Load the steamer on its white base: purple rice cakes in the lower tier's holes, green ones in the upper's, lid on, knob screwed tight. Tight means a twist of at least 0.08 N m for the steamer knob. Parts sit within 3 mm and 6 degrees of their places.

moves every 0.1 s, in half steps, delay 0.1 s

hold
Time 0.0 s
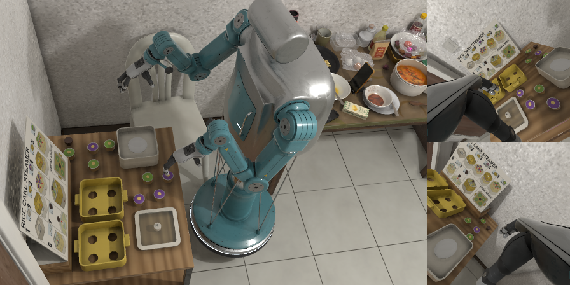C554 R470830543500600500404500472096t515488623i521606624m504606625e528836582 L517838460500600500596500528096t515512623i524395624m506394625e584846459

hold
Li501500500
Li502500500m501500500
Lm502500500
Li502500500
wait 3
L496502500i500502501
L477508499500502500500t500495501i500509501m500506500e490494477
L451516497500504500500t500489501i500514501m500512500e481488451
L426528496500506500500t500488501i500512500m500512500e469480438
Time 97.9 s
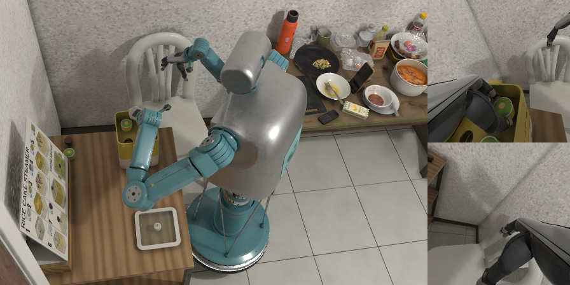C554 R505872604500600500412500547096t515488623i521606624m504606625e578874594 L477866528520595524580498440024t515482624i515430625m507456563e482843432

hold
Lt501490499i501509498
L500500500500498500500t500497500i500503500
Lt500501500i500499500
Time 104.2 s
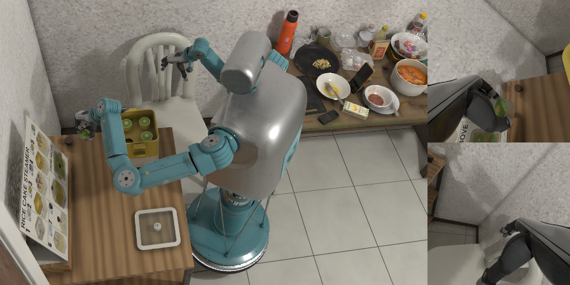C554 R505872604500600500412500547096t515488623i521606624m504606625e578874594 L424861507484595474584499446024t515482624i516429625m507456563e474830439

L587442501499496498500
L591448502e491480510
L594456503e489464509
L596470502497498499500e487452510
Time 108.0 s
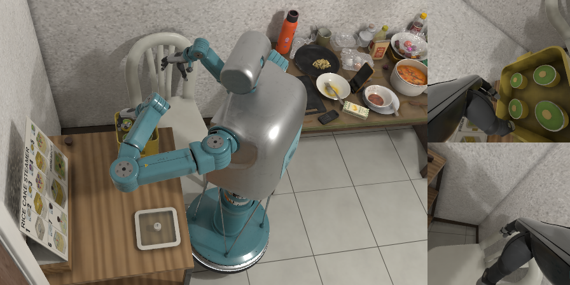C554 R505872604500600500412500547096t515488623i521606624m504606625e578874594 L463852506485595474585499448037t516490624i515418626m507457571e471815436

L500498500
hold
Lt499499500
Lt499502500i501496500m499500504
Lt499509501i503489501m499499521
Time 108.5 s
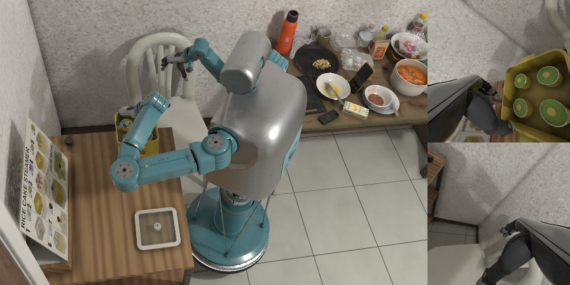C554 R505872604500600500412500547096t515488623i521606624m504606625e578874594 L463850505486595474585498447038t516490624i515418626m507456574e471814435

Lt500517500i505483500m498478542
Lt501518499i506484499m500445545
Lt501514498i506490499m501446530
Lt500508498i504493498m502460510
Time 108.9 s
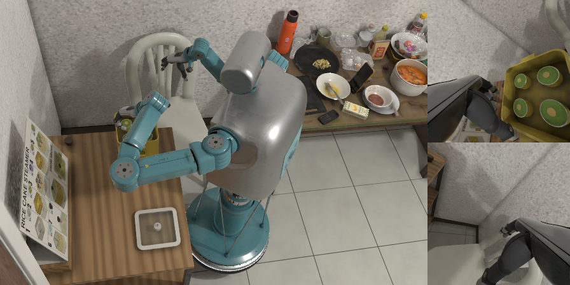C554 R505872604500600500412500547096t515488623i521606624m504606625e578874594 L463850506486595474585498447070t515505625i520401626m504437616e471814435

Lm501481500
hold
hold
hold
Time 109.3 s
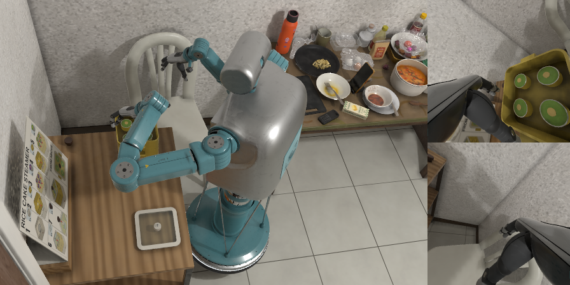C554 R505872604500600500412500547096t515488623i521606624m504606625e578874594 L463850506486595474585498447096t515512623i524398626m506394625e471814435

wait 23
L498498496500502500500t500497501i500498499
L499494477502514499500t500489502i500503500m500506500
L497488451505526496500t500484502i500509500m500511500
L495486424507532495500t500486501m500512500
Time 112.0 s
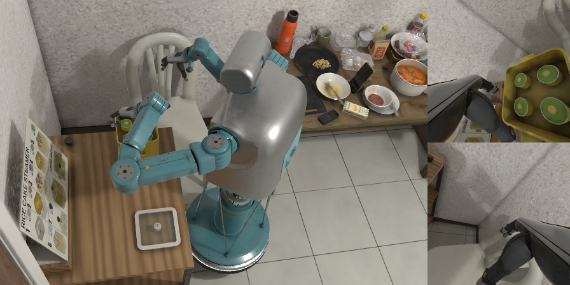C554 R505872604500600500412500547096t515488623i521606624m504606625e578874594 L463850504485596475583499444096t515509624i523401626m506395625e473814432

L493488408509534494500t500490499m500512500
L499498401508534493500t500492499i500505499m500512500
L502508400506534493500t500490499i500509499m500512500
L510526403506534493500t500494500i500510500m500512500
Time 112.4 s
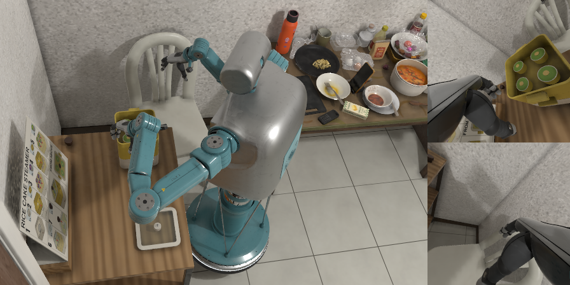C554 R505872604500600500412500547096t515488623i521606624m504606625e578874594 L462848483484597485564498423065t515492624i523411626m506413625e499807397

L519542410506532493500t500495500i500510500m500505500
L528554420506532493500t500496500i500505500m500505500e612474452
L534560430506532493500i500505500m500503500e590480472
L541564436503534492500t500501500i501500500m500501500e570480482
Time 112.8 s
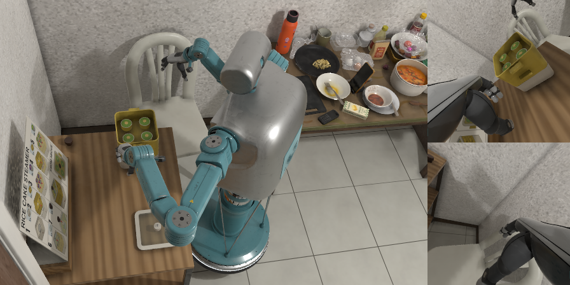C554 R505872604500600500412500547096t515488623i521606624m504606625e578874594 L468858465486599493543500410049t515485624i523421626m506421625e524801386

L546566438501534493500t500497500i500503500m500502500e556484490
L551562440501534493500t500499500i500501500m500501500e547492494
L555560439501534491500t500497500i500502500m500502500e543500493
L557556438501536491500t500493499i500504499m500504499e540506492
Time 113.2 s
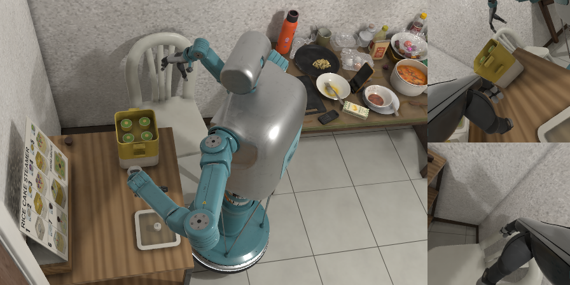C554 R505872604500600500412500547096t515488623i521606624m504606625e578874594 L478871452490599497520499402045t515484624i524423626m506424625e535798384

L559552437501536491500t500499500i500500499m501500500
L560548436501534491500i500499500m500499500
L558542435501534491500
L547532446500530494500
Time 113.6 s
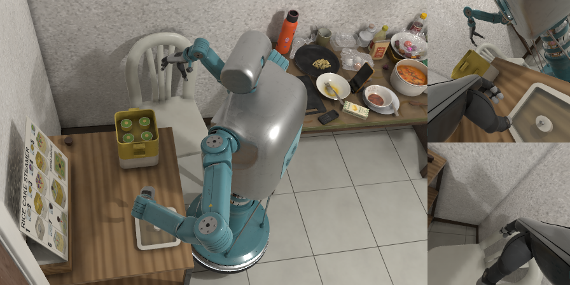C554 R505872604500600500412500547096t515488623i521606624m504606625e578873593 L490881440496600500498500400041t515481624i524425625m507425625e541800383

L535522460498524494500
L520514475498516494500
L508506488498508496500
hold
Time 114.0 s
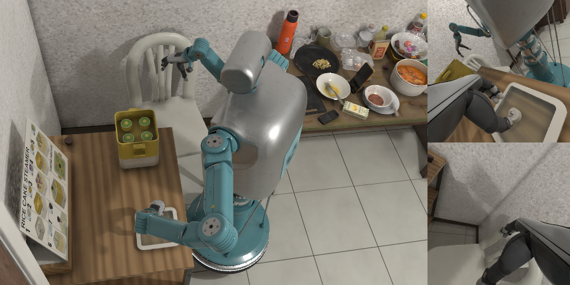C554 R505872604500600500412500547096t515488623i521606624m504606625e578873593 L498887431500600501480501402043t515482624i524424625m506424625e543800383

L500500500
hold
hold
L500500500
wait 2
L500522500t500496500i500505500m500505500
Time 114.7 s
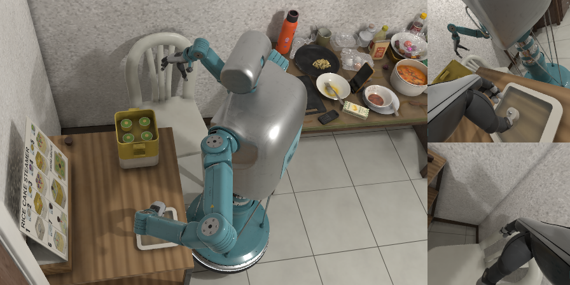C554 R505872604500600500412500547096t515488623i521606624m504606625e578873593 L498887431500600500479500402043t515482624i524424625m506424625e543800383

L500544500
L500544500t500496500i500505500m500505500
L500534500t500496500i500505500m500505500
L500522500i500505500m500505500
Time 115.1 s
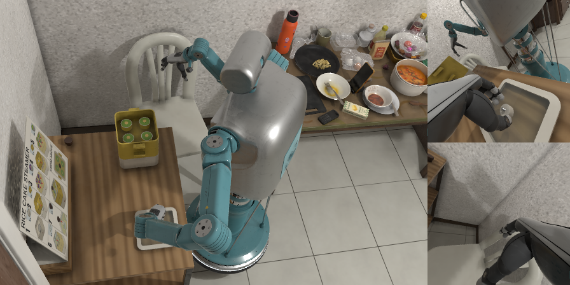C554 R504872604500600500412500547096t515488623i521606624m504606625e578873593 L498894431501600500479500402034t515478624i524429625m506429625e539802383

L500512500t500497500i500505500m500505500
Lt500497500i500505500m500505500
Lt500496500i500505500m500505500
Lt500501500i500505500m500505500
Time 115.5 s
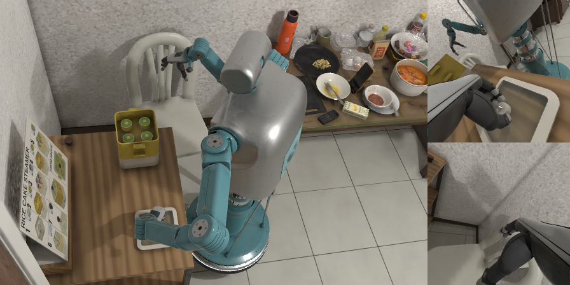C554 R505872604500600500412500547096t515488623i521606624m504606625e578873593 L498897431500600500479500402026t516476624i524435626m506435625e537803383

Li500505500m500505500
Lt500499500i500501500m500501500
Lt500490498i499503498m500502498
Lt501482496i499505498m500505497
Lt502478494i499509497m500508496
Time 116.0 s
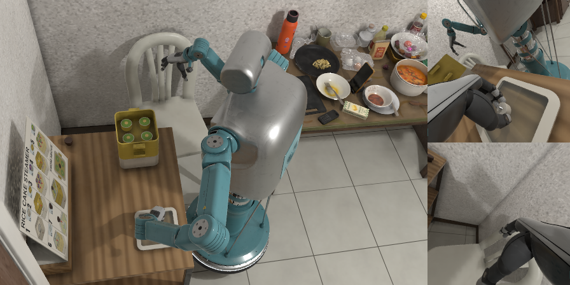C554 R505872604500600500412500547096t515488623i521606624m504606625e578873593 L498897431500600500479500402022t515475624i524438625m506438625e537803383

hold
Li498510497m499509497
L500496500
L499472503
L498442505m500509496
L497414514e543482500
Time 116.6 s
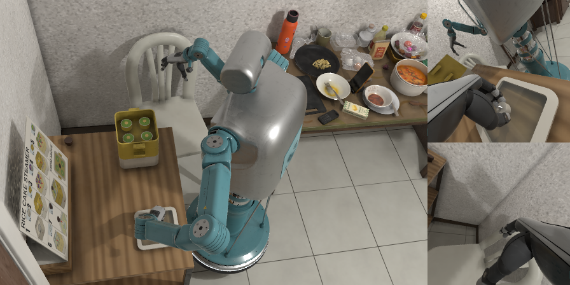C554 R504872604500600500412500547096t515488623i521606624m504606625e578873593 L498895431500600500479500402020t516473624i524438625m506438625e538802383

L495398524e539482501
L488396535500498500500
L485402547
L481410560
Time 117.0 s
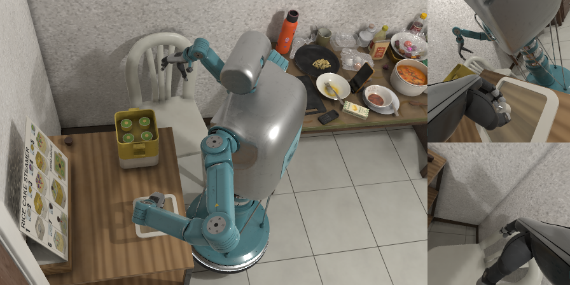C554 R505871604500600500412500547096t515488623i521606624m504606625e578874594 L496872437500600500480500402020t516473624i524438625m506439625e545797383

L479418571
L475430582
L474438589
L471448594502498499500
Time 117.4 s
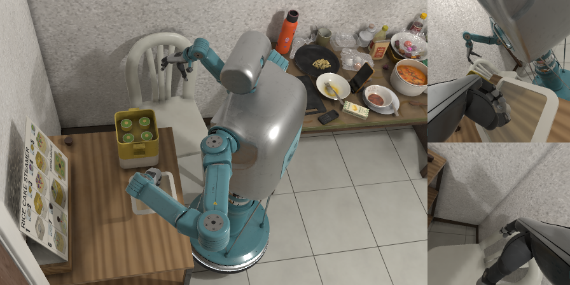C554 R505872604500600500412500547096t515488623i521606624m504606625e578874594 L491855453500600499480500402020t516473624i524438625m506439625e533798384

L470458596
L470466601
L469472603
L468478606
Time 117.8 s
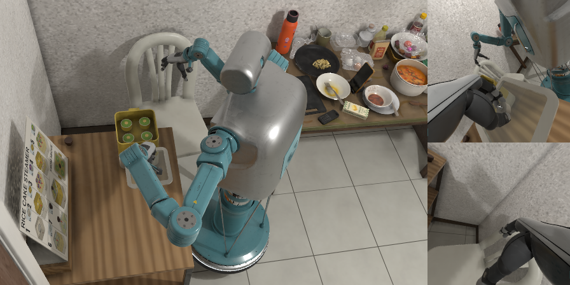C554 R505872604500600500412500547096t515488623i521606624m504606625e578874594 L485847471501600500481500402020t516473624i524438625m506439625e515802388

L468484606501498502500
L468492606
L468496606e411522588
L467504604
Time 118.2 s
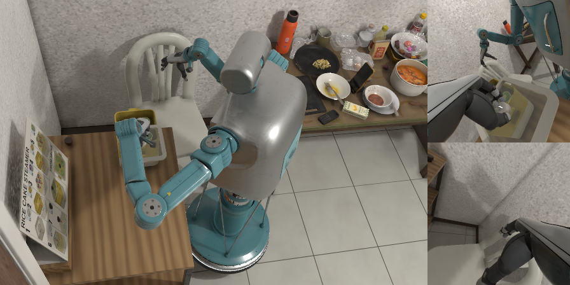C554 R505872604500600500412500547096t515488623i521606624m504606625e578874594 L478844494500600500481500402020t516473624i524438625m506439625e491810404

L469508599501498502500
L476516579
L481518555
L489512531
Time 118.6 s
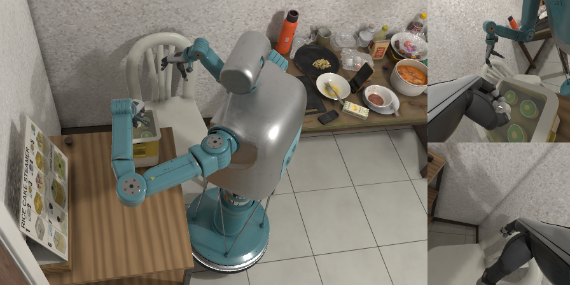C554 R505872604500600500412500547096t515488623i521606624m504606625e577874594 L472846514500600500482500402020t516473624i524438625m506439625e477813423

L495506513
hold
hold
hold
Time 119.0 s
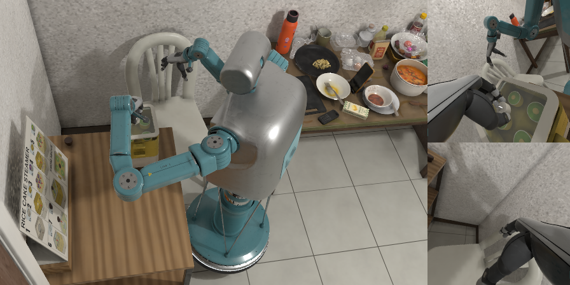C554 R505872604500600500412500547096t515488623i521606624m504606625e577874594 L471848519500600500482500402020t516473624i524438625m506439625e475815427

Lt500481494
hold
hold
L501506497502502499500
L503514497503504497500
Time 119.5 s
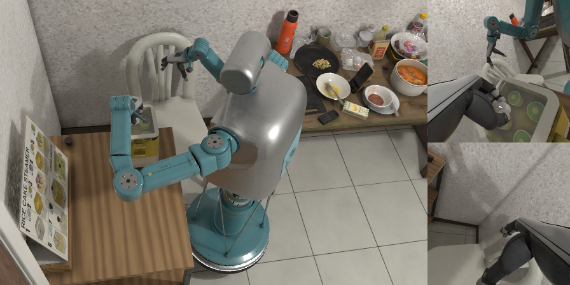C554 R505872604500600500412500547096t515488623i521606624m504606625e577874594 L471848519500600500482500402020t515473624i524438625m506438625e475815426

L503516497
L501514497
L500512500
L500510500
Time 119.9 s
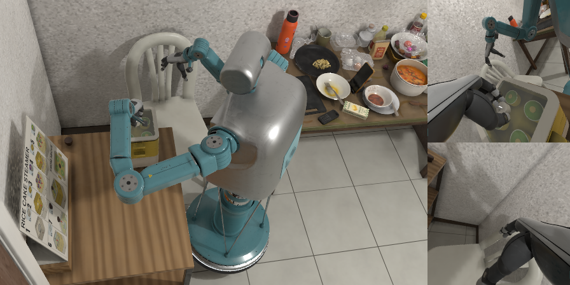C554 R505872604500600500412500547096t515488623i521606624m504606625e577874594 L471851518501600501480502402020t515473624i524438625m506438625e476816425

L500508500
hold
L500500500
hold
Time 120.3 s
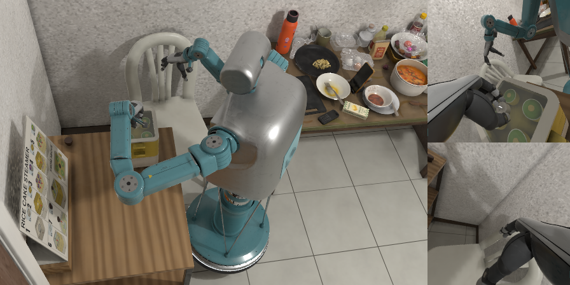C554 R505872604500600500412500547096t515488623i521606624m504606625e577874594 L471853518501600501480502402020t515473624i524438625m506438625e476817425

hold
L500500500t501490498i499505499m500505498
L500500500500498500500t500501500i500501500m500501500
L500500500500500500500i500499500m500499500
L500500500t500501500i500498500m500498500
L500498500t500501500i500497500m500498500
L498494501500498500500t500502500i500497500m500497500
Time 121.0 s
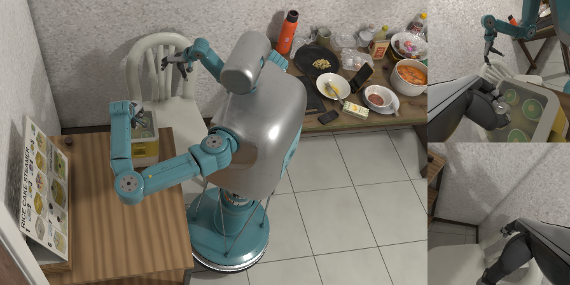C554 R505872604500600500412500547096t515488623i521606624m504606625e578874594 L471853518501600501480502402024t515476624i524436626m506436625e476817425

L492474501500486500500t500508500i500490500m500489500
L479456502500474500500t500512500i500486500m500485500
L447456502498466501500t500509500
L417470504498464501500
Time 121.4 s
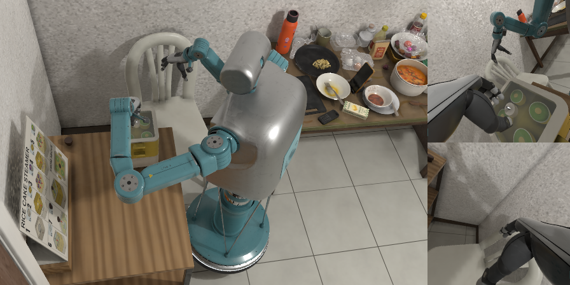C554 R505872604500600500412500547096t515488623i521606624m504606625e577874594 L468846518501600501493502400045t515484624i524425626m506424626e476815425

L399494507500466500500t500501500e491492521
L395516508500466500500e490498523
L395532508501466502500e491508525
L397542507499466503500e490512528
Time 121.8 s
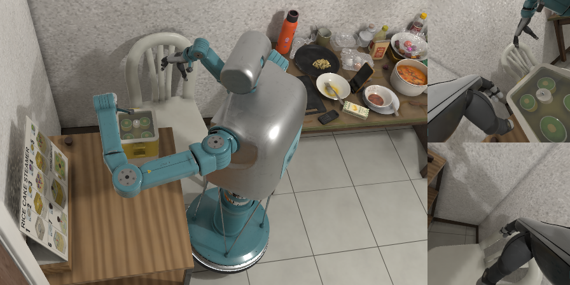C554 R505872604500600500412500547096t515488623i521606624m504606625e578873594 L446846520501600501519501402051t515487624i524421626m506421626e474813429

L401550506499464503500
L403556507499464503500
L406560508501466502500
L410566507501466502500
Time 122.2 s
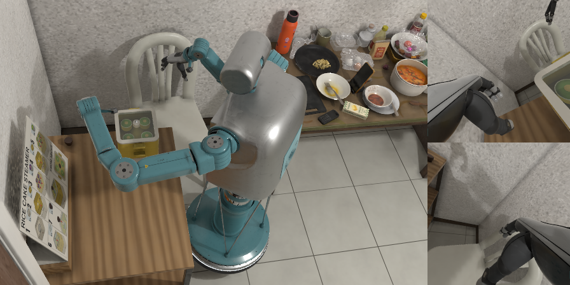C554 R505872604500600500412500547096t515488623i521606624m504606625e578874594 L422858521501600501547500412051t515487624i524421626m506421626e471817439

L414572507499464503500
L418576505499464503500
L427582506499466503500
L437586504499466503500
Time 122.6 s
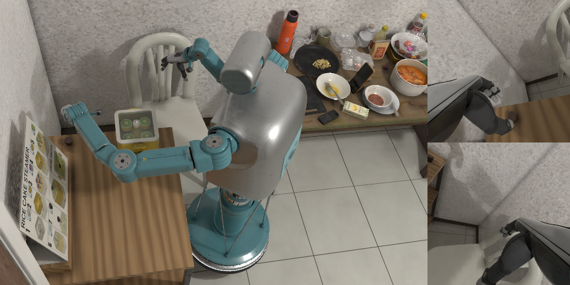C554 R505872604500600500412500547096t515488623i521606624m504606625e578874594 L405874522501600501568500427051t515487624i524421626m506420626e470823451

L458576504499466503500e503522550
L477560503499470503500e505516533
L490536502501480502500
L496518502
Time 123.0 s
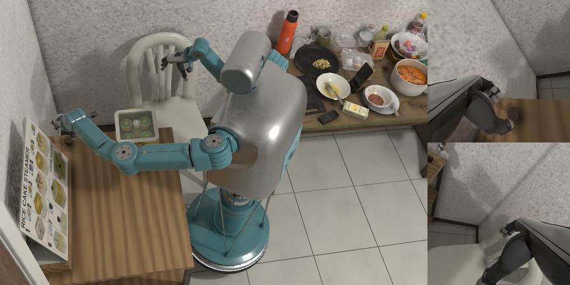C554 R505872604500600500412500547096t515488623i521606624m504606625e578874594 L399887523501600501582500442051t515487624i524421626m506420626e470827460

L497506499498498501500
hold
hold
hold
hold
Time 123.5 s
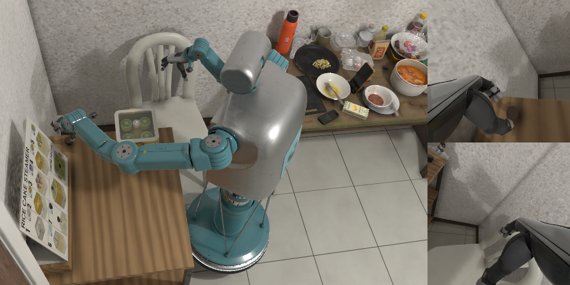C554 R505872604500600500412500547096t515488623i521606624m504606625e578874594 L398887523500600500582500443051t515487624i524421626m506420626e470827460

L503524501t500494500i500505500m500505500
L503544501
L500546500i500506500m500506500
L497534499t500496500i500506500m500506500
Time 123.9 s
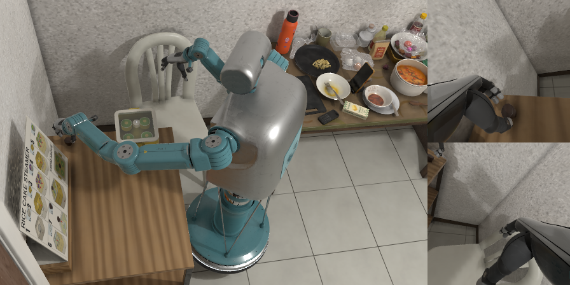C554 R505872604500600500412500547096t515488623i521606624m504606625e578874594 L399894523501600500582499443041t515482624i524426626m506425626e471831462

L500522500t500496500i500506500m500506500
L500512500t500496500i500506500m500506500
Lt500496500i500507500m500506500
Lt500496500i500507500m500506500
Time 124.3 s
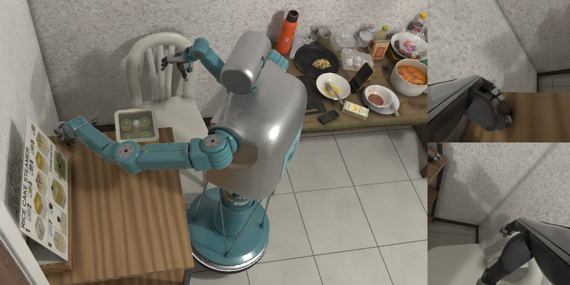C554 R505872604500600500412500547096t515488623i521606624m504606625e578874594 L399898523500600500582500443031t515478624i524432626m506432626e472832464

Lt500501500i500502500m500506500
Lt500499500i500503499m500501499
Lt501493499i499505499m500502499
Lt501486497i499507498m500503498
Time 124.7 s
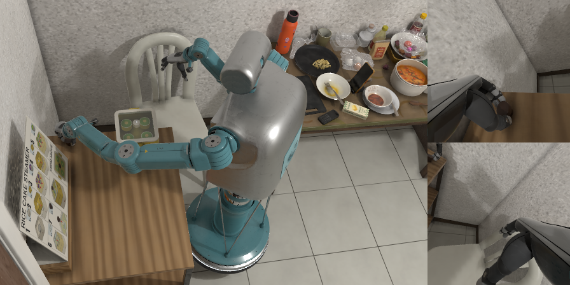C554 R505872604500600500412500547096t515488623i521606624m504606625e578874594 L399897523500600500582500443029t515479625i524435626m506436626e472832464

Lt501483496i499508498m500505498
Lt501485497
Li499509498m500507498
hold
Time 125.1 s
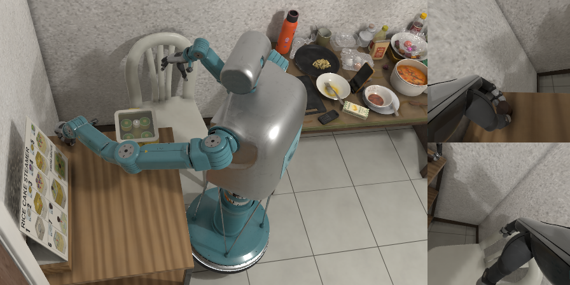C554 R505872604500600500412500547096t515488623i521606624m504606625e578874594 L399898523500600500582500443026t515476624i524435626m506436625e472832464

L500496500
L503476501500496500500
L506450500500494500500
L514426498500492500500
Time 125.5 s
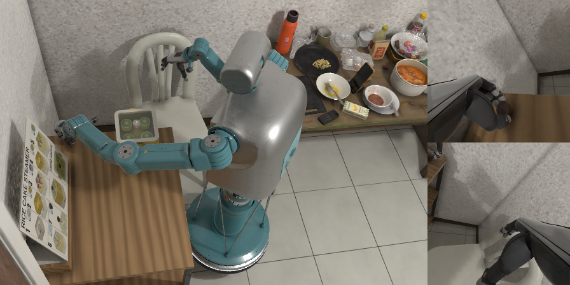C554 R505872604500600500412500547096t515488623i521606624m504606625e578874594 L399892523500600500583500445026t514477624i525436626m506436626e471830461

L523410497500492500500e489456451
L536408498500494500500e491454447
L548410496500494500500
L559416495499494498500t503485497m500506498
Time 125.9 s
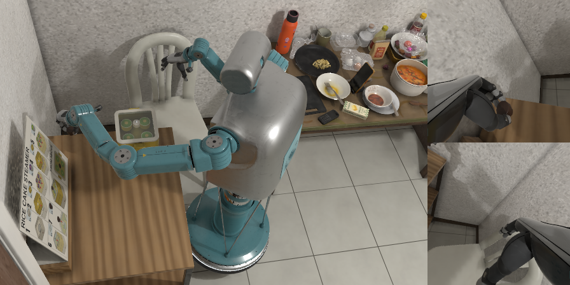C554 R505872604500600500412500547096t515488623i521606624m504606625e578874594 L406873522499600500586501450026t514477624i525436626m506436626e469821450

L567422494499494498500
L574428496499494498500
L579432493499492498500
L584440494501492497500
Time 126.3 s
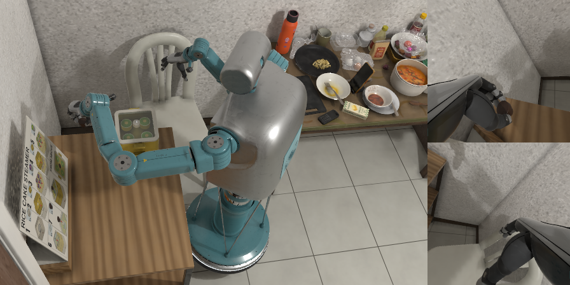C554 R505872604500600500412500547096t515488623i521606624m504606625e578874594 L422857521499600500589501454026t516477625i525436626m507436626e470815441

L588444494499494498500e504472477
L591450495499494498500
L593454495499494498500
L597460493498494496500
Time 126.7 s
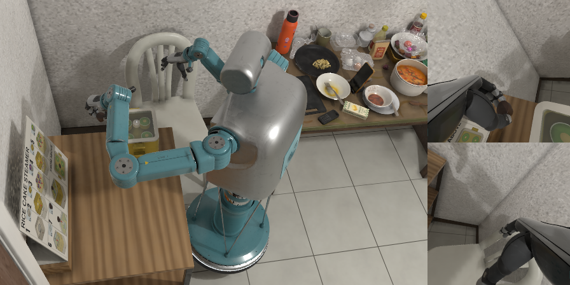C554 R505872604500600500412500547096t515488623i521606624m504606625e578874594 L441846520499600501591501459026t516477625i525436626m507436626e471811437

L598466492498494496500
L599472494499492498500
L595478496499492498500e494480517
L576490497499494498500
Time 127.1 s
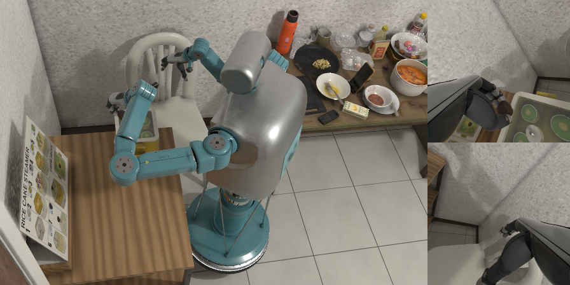C554 R505872604500600500412500547096t515488623i521606624m504606625e578874594 L459841518499600501593501464026t516477625i525436626m507436626e471809437

L555500497497496497500
L532502498
L515502500499498498500
hold
